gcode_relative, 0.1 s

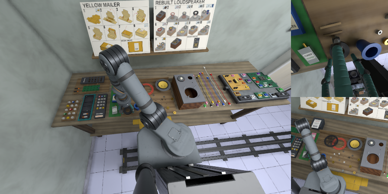R 368 280 847, -1 -1 -100, 50 -87 0, 90. Base. Camera 8 162 1613, 52 -5 -85, -10 -100 0

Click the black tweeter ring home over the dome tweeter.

G91 G1 X-0.2 Y0.1 Z-1.2
